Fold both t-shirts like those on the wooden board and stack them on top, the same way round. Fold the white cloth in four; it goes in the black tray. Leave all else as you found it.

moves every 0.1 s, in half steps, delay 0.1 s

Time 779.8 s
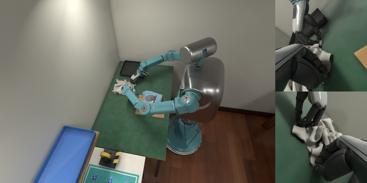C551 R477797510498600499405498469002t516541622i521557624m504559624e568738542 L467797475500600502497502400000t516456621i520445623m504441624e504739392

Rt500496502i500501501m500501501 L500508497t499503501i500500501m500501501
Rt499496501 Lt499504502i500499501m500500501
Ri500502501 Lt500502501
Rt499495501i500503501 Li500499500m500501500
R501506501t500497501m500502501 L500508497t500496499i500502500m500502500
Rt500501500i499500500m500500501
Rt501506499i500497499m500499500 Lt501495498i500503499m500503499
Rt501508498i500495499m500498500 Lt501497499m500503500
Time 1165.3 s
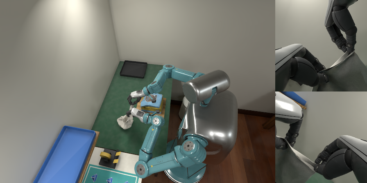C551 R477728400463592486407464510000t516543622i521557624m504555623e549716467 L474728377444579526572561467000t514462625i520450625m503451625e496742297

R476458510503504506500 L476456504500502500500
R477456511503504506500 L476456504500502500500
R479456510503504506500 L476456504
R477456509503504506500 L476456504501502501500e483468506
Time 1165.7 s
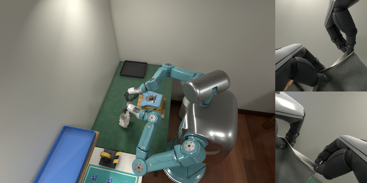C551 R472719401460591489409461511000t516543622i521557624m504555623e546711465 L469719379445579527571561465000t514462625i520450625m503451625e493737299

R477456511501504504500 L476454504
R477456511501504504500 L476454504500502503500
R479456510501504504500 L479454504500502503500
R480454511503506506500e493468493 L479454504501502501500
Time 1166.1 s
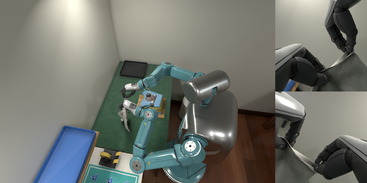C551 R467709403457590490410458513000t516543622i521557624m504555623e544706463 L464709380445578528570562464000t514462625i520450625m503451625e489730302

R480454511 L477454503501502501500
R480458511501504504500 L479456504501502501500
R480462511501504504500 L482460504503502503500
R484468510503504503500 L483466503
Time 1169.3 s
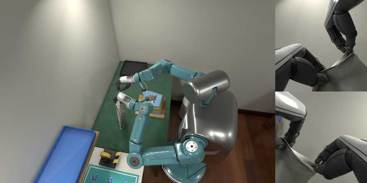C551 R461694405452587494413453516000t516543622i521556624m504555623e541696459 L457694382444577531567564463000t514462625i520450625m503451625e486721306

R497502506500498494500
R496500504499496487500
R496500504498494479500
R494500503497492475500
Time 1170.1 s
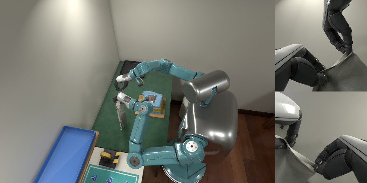C551 R460694405474596489404475510000t516543622i521556624m504555623e539691455 L457694382444577531567564463000t514462625i520450625m503451625e486721306

R496500501498490473500
R496500501500492477500
R496500501500494483500
R496500501499496487500
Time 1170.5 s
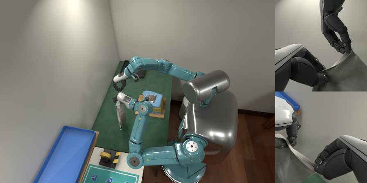C551 R460693405493599487400494503000t516543622i521556624m504555623e537686448 L457694382444577531567564463000t514462625i520450625m503451625e486721306

hold
hold
hold
hold
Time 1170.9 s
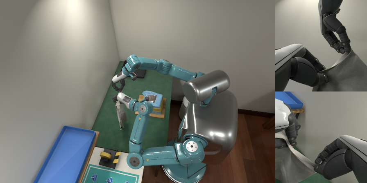C551 R460693404499599486400500501000t516543622i521556624m504555623e536685445 L457694382444577531567564463000t514462625i520450625m503451625e486721306

hold
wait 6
R499500501 L500500500
R499498501e500498500 L500498500e494500503
Re497502500 Le489504509
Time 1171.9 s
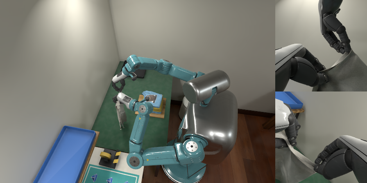C551 R460693405499599486400499501000t516543622i521556624m504555623e536685445 L457694382444577531567564463000t514462625i520450625m503451625e486721306

Re494510497 Le485508513
Re491512494 Le483510517
Re491512494 Le482510518
Re491514494 Le480510520
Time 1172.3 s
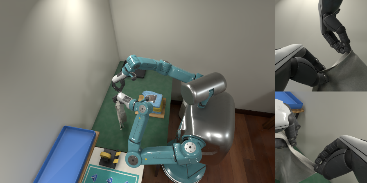C551 R460693405499599486400499501000t516543622i521556624m504555623e535686445 L457694382444577531568564463000t514462625i520450625m503451625e483723308

Re493514493 Le482510518
Re493512493 L499500499e485510518
R501500501e494510494 Le489508514
Re496510496 L501500499e490508510
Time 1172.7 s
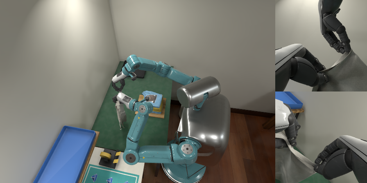C551 R460693405499599486400499501000t516543622i521556624m504555623e533689443 L457694382444577531568564463000t514462625i520450625m503451625e479725312

R500502500 L500500500e493504504
Le497504503
hold
hold
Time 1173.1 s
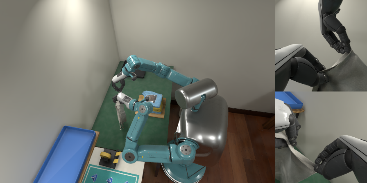C551 R460693404499599486400499501000t516543622i521556624m504555623e532690443 L457694382444577531567564463000t514462625i520450625m503451625e478726314

hold
hold
hold
hold
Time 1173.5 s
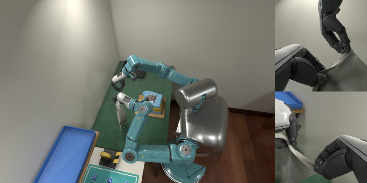C551 R460693404499599486400499501000t516543622i521556624m504555623e532690443 L457694382444577531567564463000t514462625i520450625m503451625e478726314

hold
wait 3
B501498499
B504491494
B508479487
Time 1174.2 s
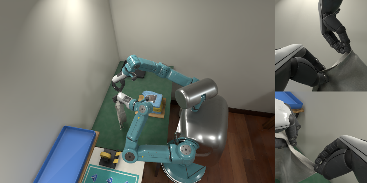C551 R460693405499599486400499501000t516543622i521556624m504555623e533691443 L457694383444577531567564463000t514462625i520450625m503451625e478726315

B512467480
R501500510 B516458474
B519451469
L500500500 B521445466
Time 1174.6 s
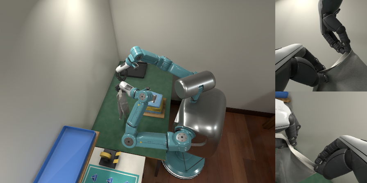C551 R464693431498599486400499508000t516543622i521556624m504555623e538691461 L460694409446577535565564459000t514462625i520450625m503451625e476726335

B522442465
B522441464
B521442464
B520447467
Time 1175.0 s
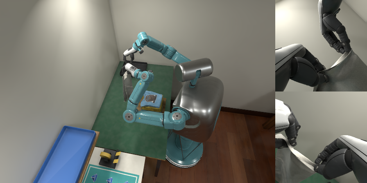C551 R475693473497599486402499519000t516543622i521556624m504555623e551690494 L468694452450577540560564452000t514462625i520450625m503451625e476726376

B518453471
B515461476
B511471482
B507482488
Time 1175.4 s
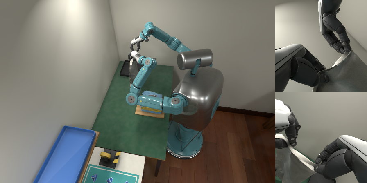C551 R486694505495599486404499527000t516543622i521556624m504555623e565691520 L478694484454577544556564447000t514462625i520450625m503451625e480726410

hold
hold
hold
hold
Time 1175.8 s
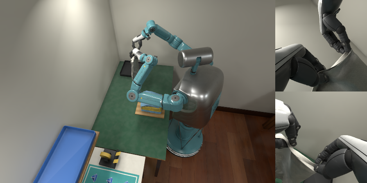C551 R488693508495599487404499528000t516543622i521556624m504555623e569691526 L479694488454577545555564446000t514462625i520450625m503451625e481726417

hold
hold
hold
R500500500 L500500500
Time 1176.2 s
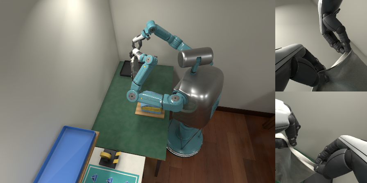C551 R488693509495599487404499529000t516543622i521556624m504555623e569690526 L479694488454577545555564446000t514462625i520450625m503451625e481726417

hold
hold
hold
hold
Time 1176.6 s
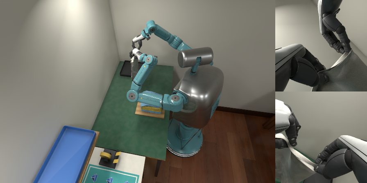C551 R488693509495599487404499529000t516543622i521556624m504555623e569690526 L479694488454577545555564446000t514462625i520450625m503451625e481726417

hold
hold
hold
hold
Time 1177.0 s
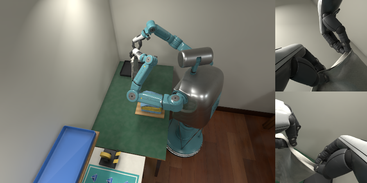C551 R488693509495599487404499529000t516543622i521556624m504555623e569690526 L479694488454577545555564446000t514462625i520450625m503451625e481726417

hold
hold
hold
hold
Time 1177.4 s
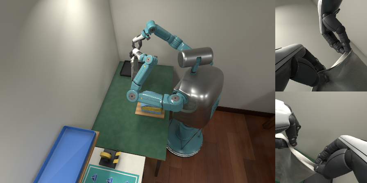C551 R488693509495599487404499529000t516543622i521556624m504555623e569691526 L479694488454577545555564446000t514462625i520450625m503451625e481726417

R504502513 L506500511
R507504527500502500500 L510502524499500499500
R512506542503504500500 L516506541497500497500
R516508549 L519506549497500497500
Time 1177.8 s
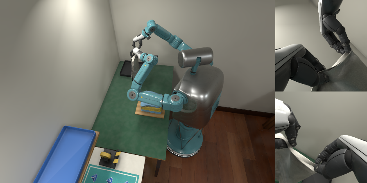C551 R489694512495599487404499530000t516543622i521556624m504555623e569691527 L481694492455577544555563446000t514462625i520450625m503451625e482726419

R517508554503504500500 L522508552497500497500
R517510556 L523508554497500497500
R516510555501504499500 L522508555497500497500e516480532
R517510554 L522510555497500497500e510470521
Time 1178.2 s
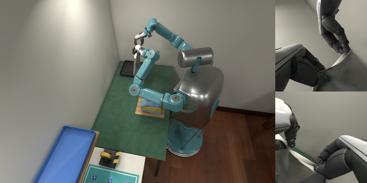C551 R492696524495599489405499532000t516543622i521556624m504555623e573693533 L485696503457580542557561444000t514462625i520450625m503451625e485724427

R517510554503504500500 L522508552497502497500e510466518
R517512554 L522510552497502497500e511468517
R519512555503504500500 L523510554499502496500e514468520
R519512555503504500500 L523512554499500496500e517470523
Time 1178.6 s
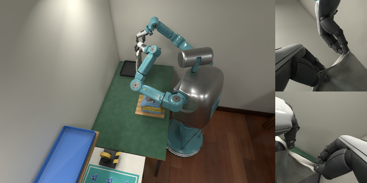C551 R496698535495599490406499534000t516543622i521556624m504555623e577696538 L489698514458581540558558443000t514462625i520450625m503451625e488717432

R519514552503504500500 L522512552497500497500e521478530
R519514552503504497500 L523512551497502497500e526488534
R517514554503506497500 L523514551497502497500
R519514552504506499500 L523512551497502497500
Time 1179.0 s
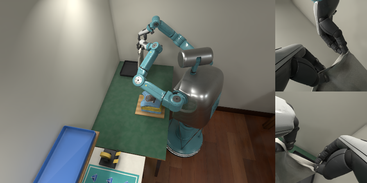C551 R500701546496600492407499537000t516543622i521556624m504555623e581698543 L494701525460583539559555442000t514462625i520450625m503451625e492713438

R520516554 L524514552497502497500
R519516552503504500500 L522514552497502497500e528486525
R517514548503504500500 L520514548e523476517
R516512541504504499500 L519514541500502497500e520474514
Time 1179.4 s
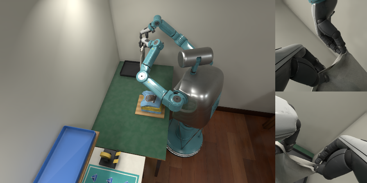C551 R504704557496600494408498540000t516543622i521556624m504555623e585700546 L499704536462585537560553440000t514462625i520450625m503451625e499711445

R513512532 L516512532e516480510
R509508525501502499500 L510508524499502499500e513484507
R506504514 L506504511
hold
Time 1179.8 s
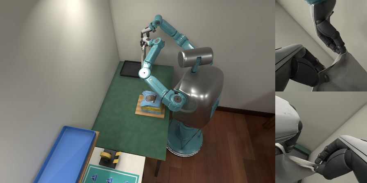C551 R506706563496600496409498541000t516543622i521556624m504555623e587701548 L501706542464586536560552439000t514462625i520450625m503451625e503706448

hold
hold
hold
hold
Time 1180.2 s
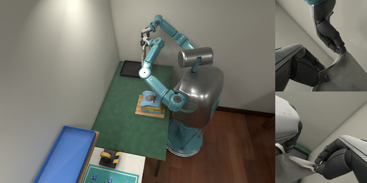C551 R506706563496600496409498541000t516543622i521556624m504555623e588702548 L502706542464586537560552439000t514462625i520450625m503451625e503706448

hold
hold
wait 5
R500502506500502500500 L501502504
R503504511500504500500 L504504510e506492503
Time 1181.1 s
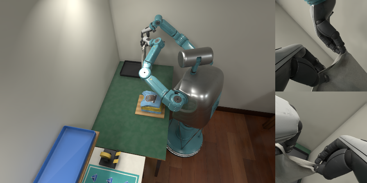C551 R506706563496600496409498542000t516543622i521556624m504555623e588702548 L502706542464586537560552439000t514462625i520450625m503451625e503706448

R504508516501506499500 L509506517500502500500e509490506
R506510517503508500500 L509508520e509488503
R504512516503508500500 L507512518501502499500e509494506
R503514514501508499500 L506514514501502499500e504494501
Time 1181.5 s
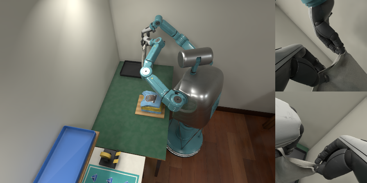C551 R507708567496600497411498546000t516543622i521556624m504555623e588702549 L503708546464586537560552439000t514462625i520450625m503451625e505704450

R501518510501506499500 L504518510e500494497
R499520507500504500500 L499518507499502499500e500498500
R497522506 L499520507e499502499
R497524506 L497524506e496500496
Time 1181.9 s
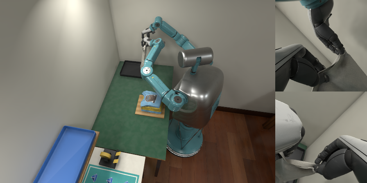C551 R507712569497600498413498549000t516543622i521556624m504555623e589704550 L503712548465586537559551438000t514462625i520450625m503451625e506703450

R496524504 L494524503e493498493
R493520504501500501500 L493520501e494496494
R489514503 L492514503501500501500e496498496
R487512504501500501500 L489510503e496496496
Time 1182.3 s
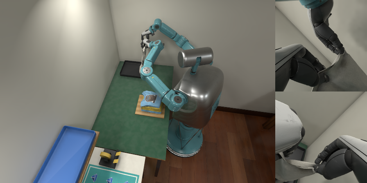C551 R506716569496600498413498549000t516543622i521556624m504555623e590707551 L502716549465586537559551438000t514462625i520450625m503451625e505703449

R483510503 L482510502e493494493
R479508504501498501500 L477508503e494494494
R476506504 L475508503e494494494
R476508504501500504500 L476506504501500501500e494492492
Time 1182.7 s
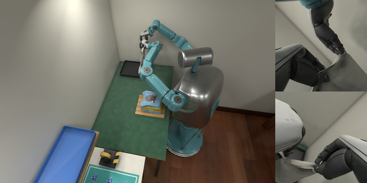C551 R502718570496600499412497548000t516543622i521556624m504555623e588708550 L498718550465586538559552438000t514462625i520450625m503451625e504702448

R476508504 L476508504e494494492
R476508504501498501500 L476508504e494496492
R477508506501498501500 L477510503
R479512504503498503500 L479510504501500501500
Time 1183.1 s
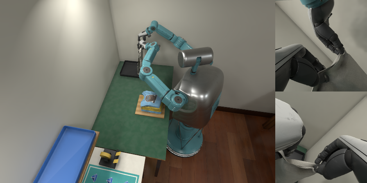C551 R497720571494600499412495548000t516543622i521556624m504555623e584707547 L493720551464585538559553439000t514462625i520450625m503451625e503701447

R480512506 L480512503
R482512504501498504500 L480512503
R482510502 L482510502
R484510504503500503500 L484510502501502501500
